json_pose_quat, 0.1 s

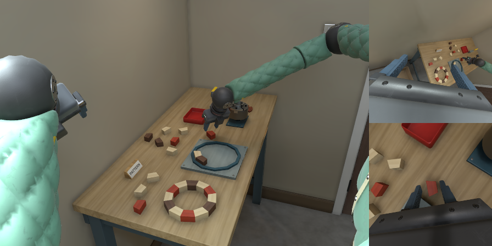R 754 -517 877, 40 -28 -87, -57 -82 0, 46. L 711 255 1271, 57 -49 -66, -39 -87 31, 110. Base. Camera 227 547 1539, 47 -75 -47, -86 -51 -5
{"right": {"position": [0.754, -0.517, 0.877], "rotation": [0.076, 0.923, -0.291, 0.238], "gripper": 0.046}, "left": {"position": [0.711, 0.255, 1.271], "rotation": [0.221, 0.902, -0.129, 0.347], "gripper": 0.110}, "base": [0.000, 0.000, 0.000]}

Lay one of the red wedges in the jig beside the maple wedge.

{"right": {"position": [0.752, -0.516, 0.858]}}
